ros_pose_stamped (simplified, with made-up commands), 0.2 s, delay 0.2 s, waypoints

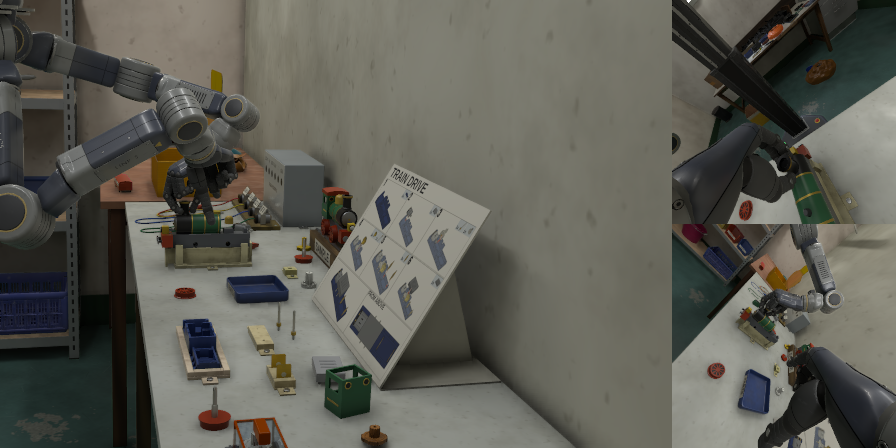R 471 -217 201, 30 14 -94, 21 96 21, 72, tips 15 -12 123, 15 106 124, 6 43 74, -10 40 67, -21 39 60. L 452 98 131, 0 0 -100, 100 1 0, 15, tips 15 -32 124, 24 -64 126, 6 -60 125, -10 -41 59, -21 -41 53. Base. Camera 269 -1730 517, 27 94 -22, 96 -27 5
right_pose: {position: {x: 0.4707, y: -0.2174, z: 0.2009}, orientation: {x: 0.119, y: 0.979, z: 0.090, w: 0.142}}
right_gripper: {position: 0.0717}
right_thumb: {thumb_x: 0.0151, thumb_y: -0.0123, thumb_z: 0.1230}
right_index: {index_x: 0.0154, index_y: 0.1055, index_z: 0.1238}
right_middle: {middle_x: 0.0060, middle_y: 0.0433, middle_z: 0.0739}
right_ring: {ring_x: -0.0101, ring_y: 0.0401, ring_z: 0.0666}
right_little: {little_x: -0.0211, little_y: 0.0390, little_z: 0.0598}
left_pose: {position: {x: 0.4522, y: 0.0977, z: 0.1308}, orientation: {x: 0.702, y: 0.712, z: 0.002, w: 0.001}}
left_gripper: {position: 0.0146}
left_thumb: {thumb_x: 0.0152, thumb_y: -0.0325, thumb_z: 0.1241}
left_index: {index_x: 0.0244, index_y: -0.0641, index_z: 0.1264}
left_middle: {middle_x: 0.0061, middle_y: -0.0600, middle_z: 0.1248}
left_ring: {ring_x: -0.0097, ring_y: -0.0414, ring_z: 0.0593}
left_little: {little_x: -0.0213, little_y: -0.0409, little_z: 0.0534}
base: {forward: 0.0000, left: 0.0000, turn_left: 0.000}

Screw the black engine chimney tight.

right_pose: {position: {x: 0.4706, y: -0.2170, z: 0.2009}, orientation: {x: 0.119, y: 0.979, z: 0.090, w: 0.142}}
right_gripper: {position: 0.0716}
right_thumb: {thumb_x: 0.0149, thumb_y: -0.0120, thumb_z: 0.1231}
right_index: {index_x: 0.0157, index_y: 0.1057, index_z: 0.1242}
right_middle: {middle_x: 0.0060, middle_y: 0.0433, middle_z: 0.0738}
right_ring: {ring_x: -0.0102, ring_y: 0.0404, ring_z: 0.0665}
right_little: {little_x: -0.0208, little_y: 0.0390, little_z: 0.0598}
left_pose: {position: {x: 0.4527, y: 0.0996, z: 0.1308}, orientation: {x: 0.446, y: 0.895, z: 0.000, w: 0.003}}
left_gripper: {position: 0.0247}
left_thumb: {thumb_x: 0.0151, thumb_y: -0.0274, thumb_z: 0.1241}
left_index: {index_x: 0.0233, index_y: -0.0676, index_z: 0.1250}
left_middle: {middle_x: 0.0064, middle_y: -0.0660, middle_z: 0.1248}
left_ring: {ring_x: -0.0097, ring_y: -0.0394, ring_z: 0.0622}
left_little: {little_x: -0.0207, little_y: -0.0406, little_z: 0.0538}
base: {forward: 0.0000, left: 0.0001, turn_left: 0.000}
